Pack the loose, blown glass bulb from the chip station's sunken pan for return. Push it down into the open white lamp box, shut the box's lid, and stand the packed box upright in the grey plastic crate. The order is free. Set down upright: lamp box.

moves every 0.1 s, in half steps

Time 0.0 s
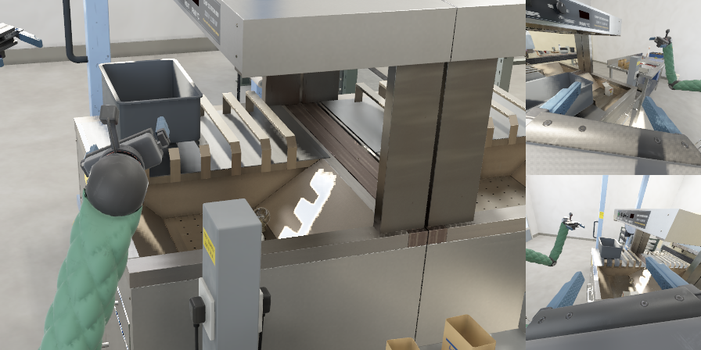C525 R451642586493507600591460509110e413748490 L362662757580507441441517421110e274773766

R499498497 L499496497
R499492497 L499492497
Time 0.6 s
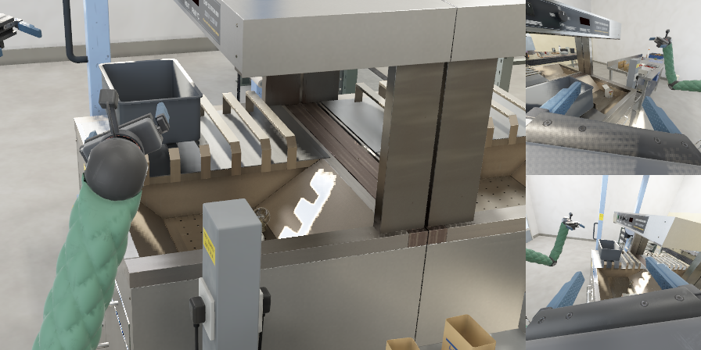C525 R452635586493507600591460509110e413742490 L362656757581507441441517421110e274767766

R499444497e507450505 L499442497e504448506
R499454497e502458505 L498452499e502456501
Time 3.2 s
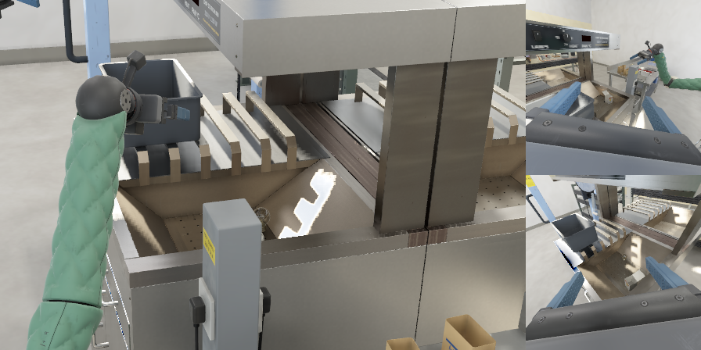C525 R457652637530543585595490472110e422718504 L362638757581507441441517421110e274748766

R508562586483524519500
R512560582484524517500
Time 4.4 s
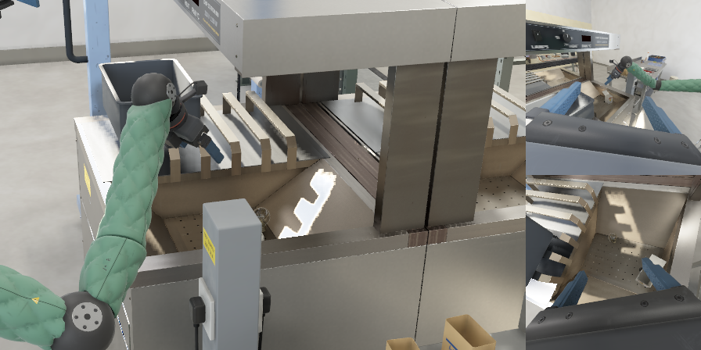C525 R477695690541578548574503433094e431716555 L362638757581507441441517421110e274748766

R553558563491516511500
R552560565491516511497
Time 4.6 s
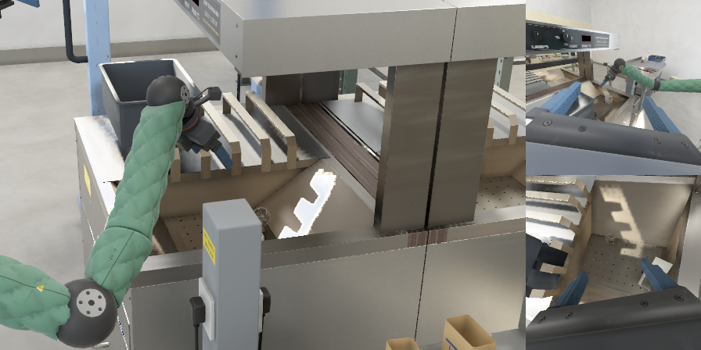C525 R481700696541580544571503429094e430714563 L362638757581507441441517421110e274748766

R553560563492514509500
R554560565490514509496e487486595
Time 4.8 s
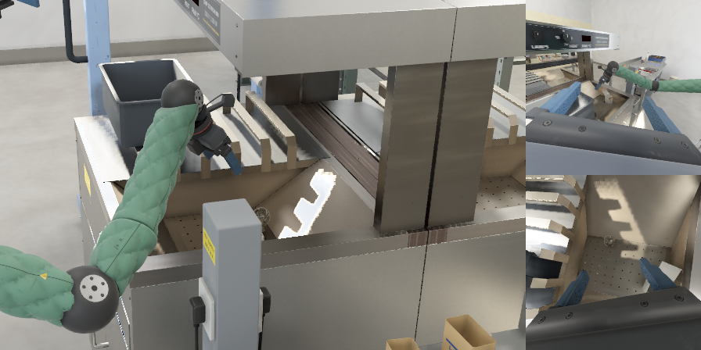C525 R488709704539584538566503425087e430713571 L362638757581507441441517421110e274748766

R553558563490514509500
R552560565492516509497
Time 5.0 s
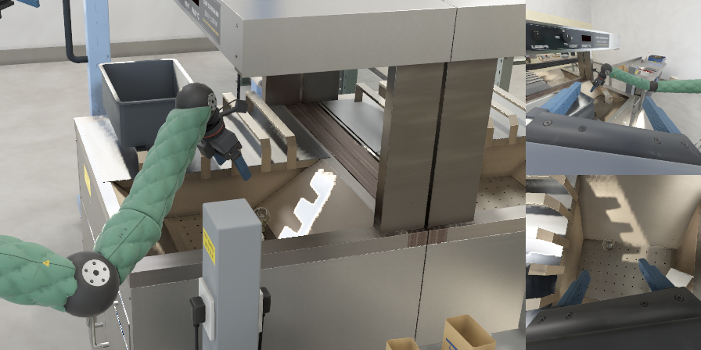C525 R494715711538587532562502421084e429711581 L362638757581507441441517421110e274748766

R553558563492516509500
R551558562492514509497
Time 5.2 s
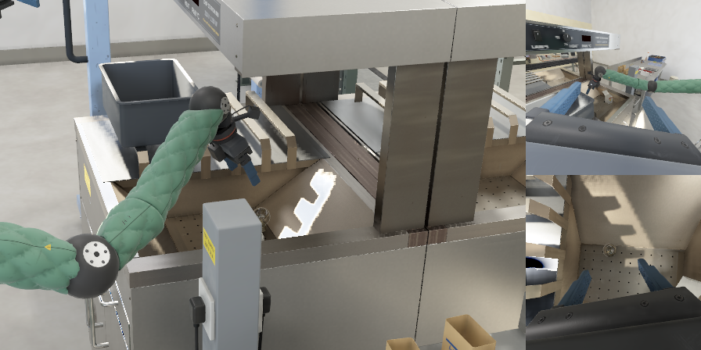C525 R499722718536589527557502418081e427708590 L362638757581507441441517421110e274748766

R548552556492512509500
R538542547493512506500
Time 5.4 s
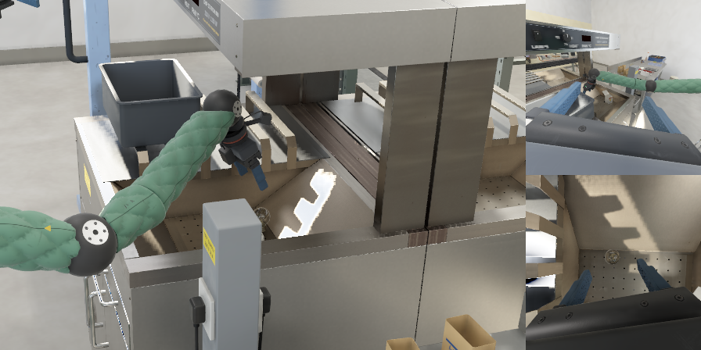C525 R503727723534591523554501416081e425703601 L362638757581507441441517421110e274748766

R527530534496508505500
R518518519498504504500e482452560
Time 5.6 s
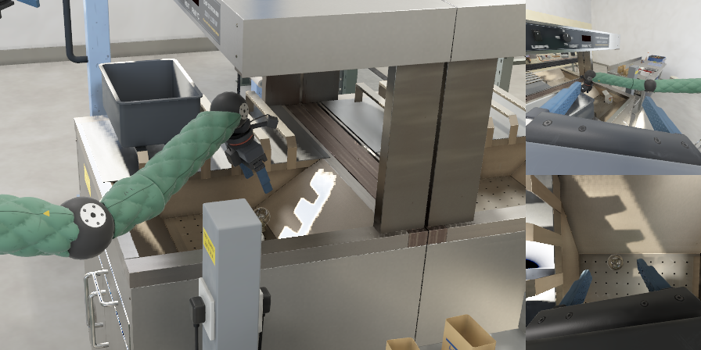C525 R507731728533592520551500414081e422698609 L362638757580507441441517421110e274748766

R509504504500502500500e492464534
R503496497
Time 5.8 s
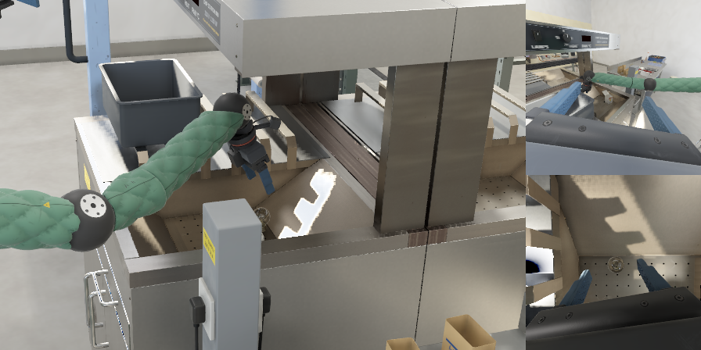C525 R508732729533592519550500414081e422695610 L362637757581507441441517421110e274748766

hold
hold
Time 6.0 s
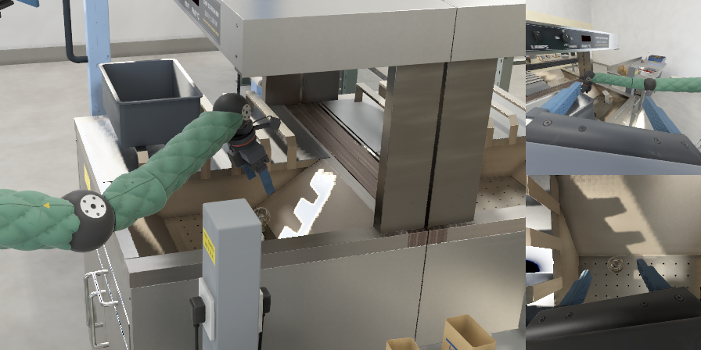C525 R508732728533592519550500414081e422695610 L362637757581507441441517421110e274748766

R498496499
hold
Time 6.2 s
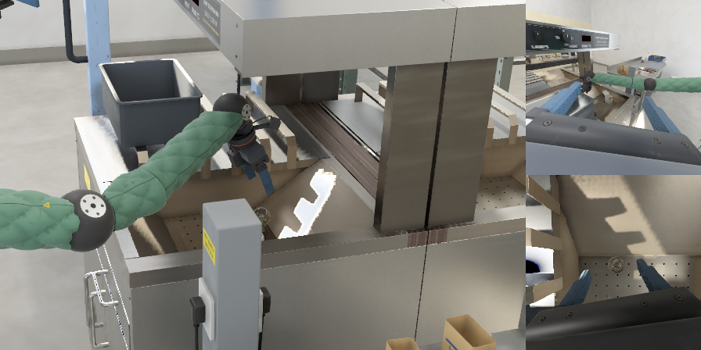C525 R508732729533592519550500414081e422695610 L362638757581507441441517421110e274748766

R499502497500500500497
R499512497
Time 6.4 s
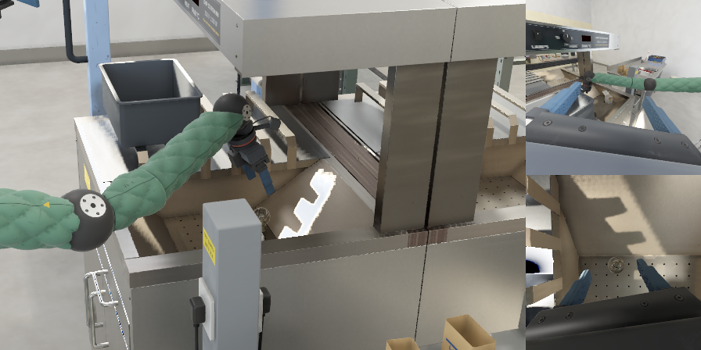C525 R508733729533592519550500414080e422695611 L362638757581507441441517421110e274748766

R499530497
R501546498500500500495
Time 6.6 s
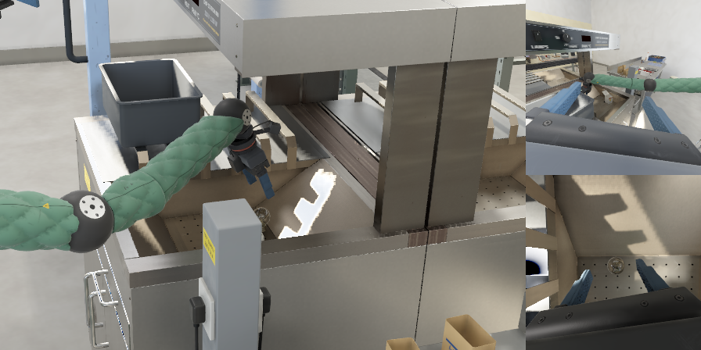C525 R508737729533592519550500414073e422696611 L362637757580507441441517421110e274748766

R501558498500500500490
R498556499
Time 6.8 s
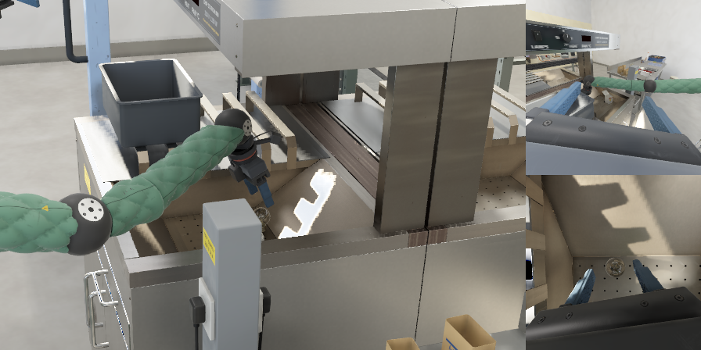C525 R508743729533592519550500414068e421698612 L362638757581507441441517421110e274748766

R498550499502500501496
R498544499
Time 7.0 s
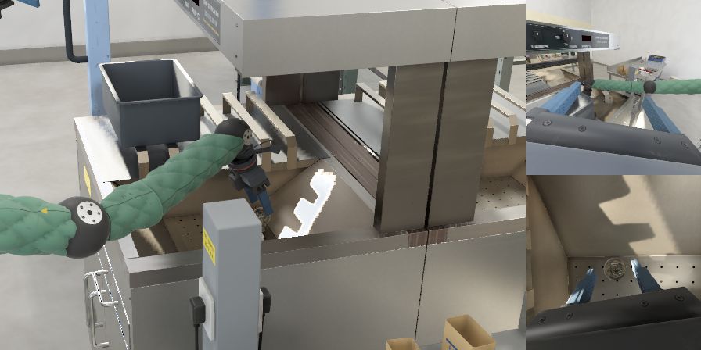C525 R509747729533592519550500414064e420700612 L362638757581507441441517421110e274748766

R499538497
R500530496
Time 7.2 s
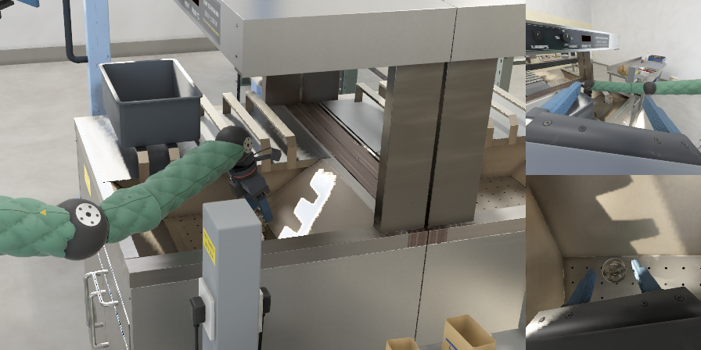C525 R509753729533592520550500414064e419701613 L362637757581507441441517421110e274748766

R499514497
R497504497
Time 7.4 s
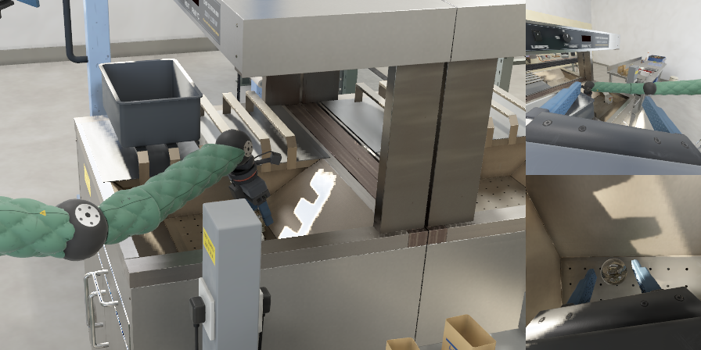C525 R509755730533592520550500414064e418702614 L362638757581507441441517421110e274748766

R497496497500500500497
hold
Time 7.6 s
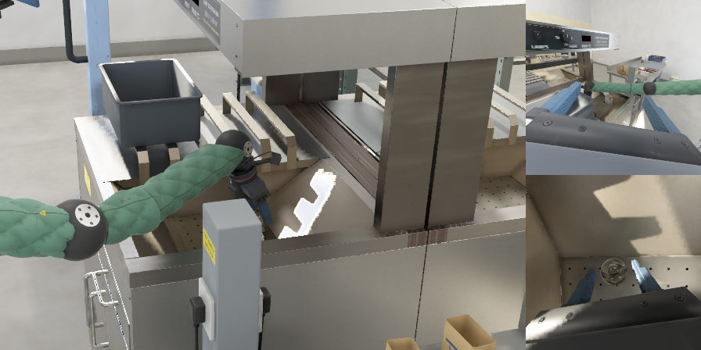C525 R509755729533593519550500414061e418702614 L362637757581507441441517421110e274748766

hold
R497496497501500498481
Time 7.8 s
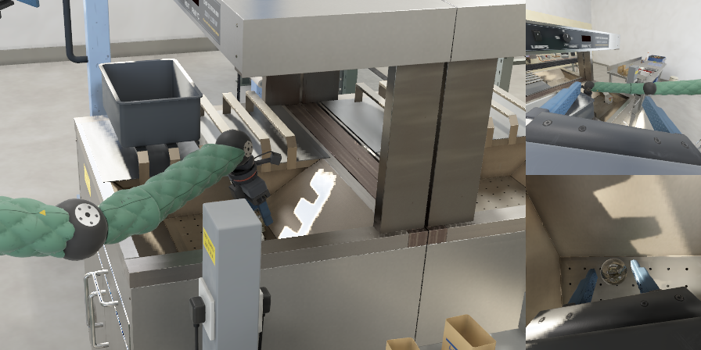C525 R509755729533593519550500414061e418702614 L362637757581507441441517421110e274748766

hold
hold
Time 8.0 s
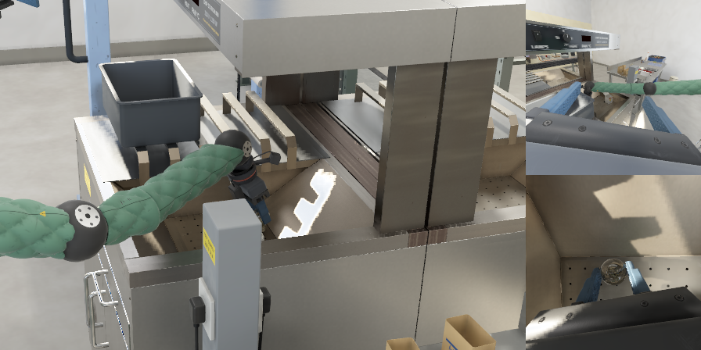C525 R509755730533592520550500414044e418702613 L362637757581507441441517421110e274748766

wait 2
R498480495
R497460492
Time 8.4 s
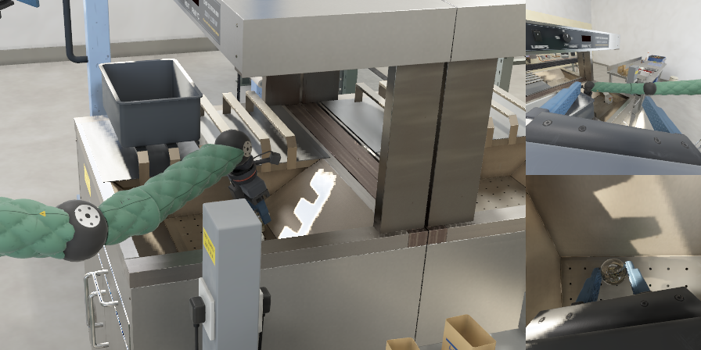C525 R509754729533592519550500414044e418702613 L362638757581507441441517421110e274748766

R498432490
R494416489
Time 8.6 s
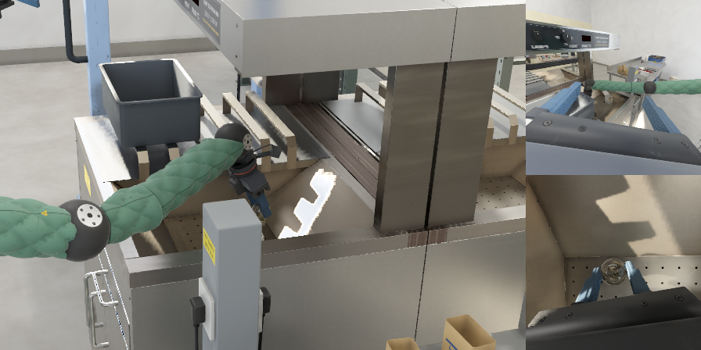C525 R509748729533592519550500414044e420701611 L362638757580507441441517421110e274748766

R491396485e511464505
R491392476499504502500e509466500
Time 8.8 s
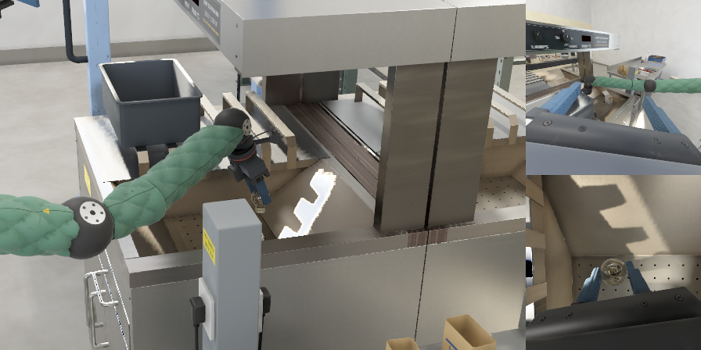C525 R508738727533592520550500414044e422698609 L362637757581507441441517421110e274748766

R483402453499508502500
R475420428497514501500
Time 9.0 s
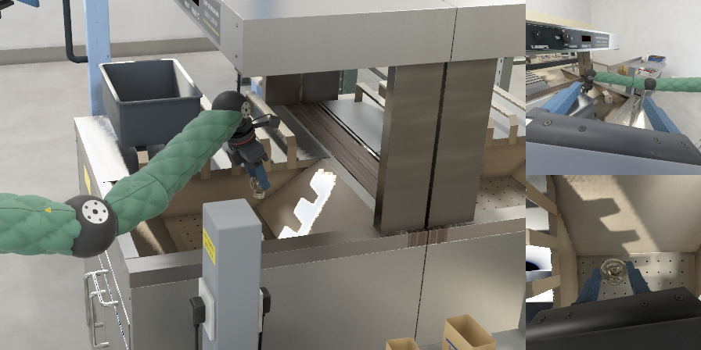C525 R507727724534592518548500412044e425696605 L362638757580507441441517421110e274748766

R470456404497520503500
R464482393497524503500
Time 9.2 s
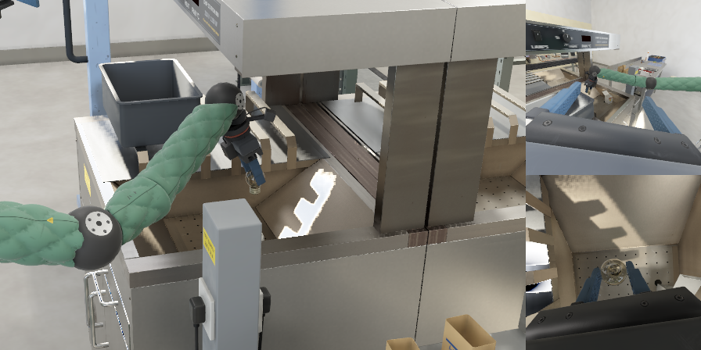C525 R504722715535593515542499409044e428698595 L362637757580507441441517421110e274748766

R461502385496526505500
R461504389496526505500e517522416
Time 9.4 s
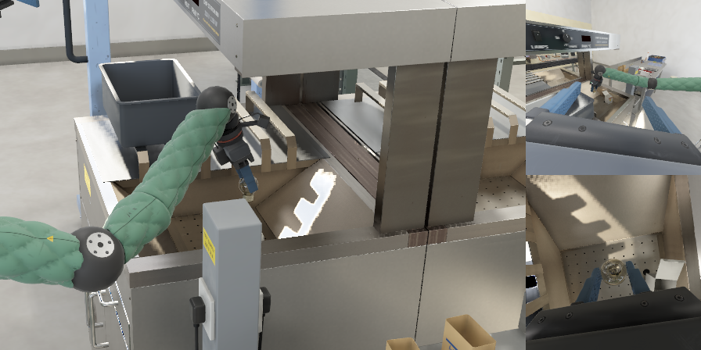C525 R501722706535593512536499407044e430703585 L362637757581507441441517421110e274748766

R462506387494528504500e518510410
R461504389495526502500e521494407
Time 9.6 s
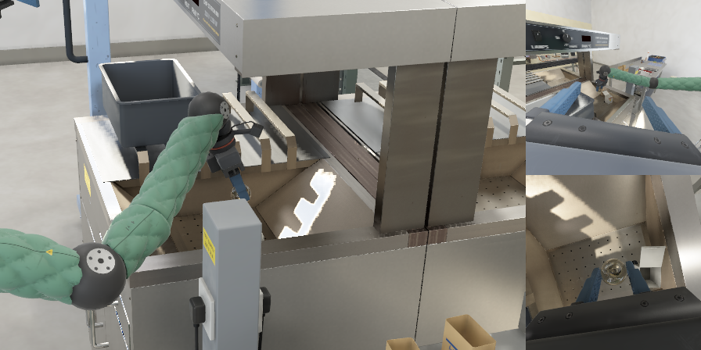C525 R496722691535593506524497403044e433704574 L362637757581507441441517421110e274748766

R464506399497524503500e518488414
R470504410497520503500e517476427
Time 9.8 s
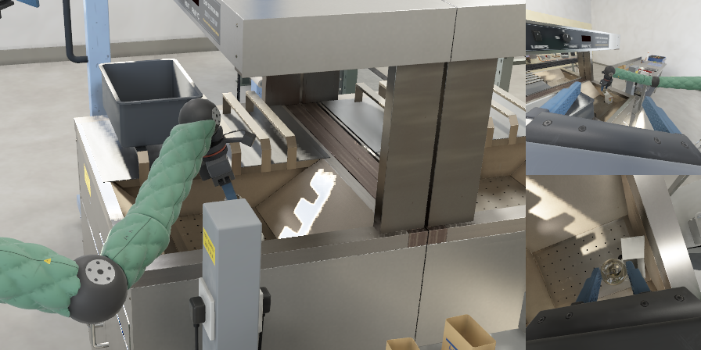C525 R492723681535594502516496401044e435703563 L362637757581507441441517421110e274748766

R477502433497516503500e510482452
R484500456498510504500
